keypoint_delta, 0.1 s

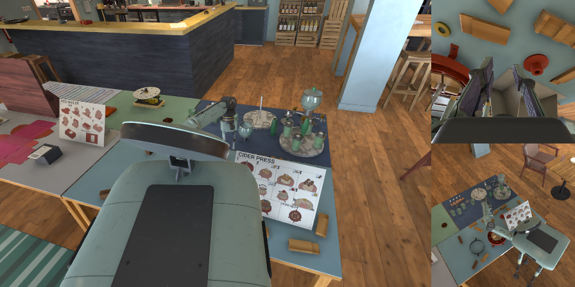R 46 811 1003, 0 93 -38, 98 8 20, 33. Base. Camera 952, -2 62 79, 100 4 0

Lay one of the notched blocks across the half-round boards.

R553508504489509529491507517 B500500500
